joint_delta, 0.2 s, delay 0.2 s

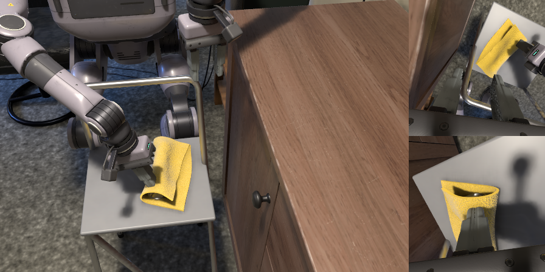R joints 82 -6 -109 44 -71 55 54, 548 62 552, 7 33 -94, -16 -93 -34, 0. L joints 112 35 -96 84 107 -98 -119, 487 207 814, 0 0 -100, 22 -98 0, 42. Torso joints 102. Camera 1126 123 1277, -70 9 -71, 13 99 0

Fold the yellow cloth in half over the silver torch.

R494480507469501507462504
